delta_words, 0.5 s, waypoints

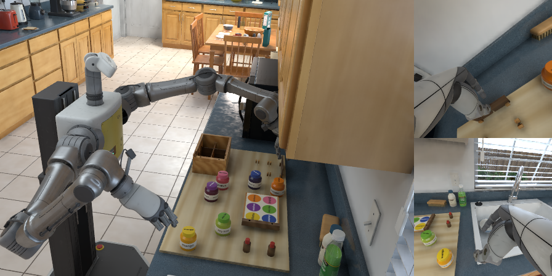R -79 683 854, 31 86 40, 79 0 -61, 31, tips 13 18 134, 17 83 135, 7 47 81, -11 43 72. L 384 812 1472, 0 100 0, -99 0 16, 8, tips 16 -33 135, 17 -68 136, 7 -47 80, -11 -43 71. Base. Camera 907, 3 45 89, 100 -6 0

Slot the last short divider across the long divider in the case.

R right 1 up 1 close 1t500500500i500500500m500499500r500500500 L down 40 close 1t500499500i500500500m500500499r500499499 B500500500
